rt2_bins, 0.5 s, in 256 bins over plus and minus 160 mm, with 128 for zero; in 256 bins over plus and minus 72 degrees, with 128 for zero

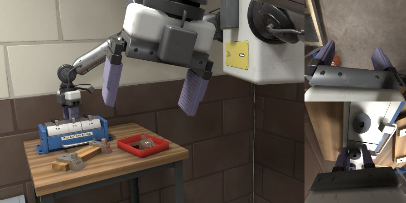R 657 -354 114, 0 0 -100, -73 69 0, 32. L 328 452 310, 28 -16 -95, -93 -30 -23, 94. Base. Camera 327 812 371, 0 -98 -18, -100 1 -5

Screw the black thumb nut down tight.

0 128 128 128 128 128 227 167 128 128 128 128 128 128 0 128 128 128
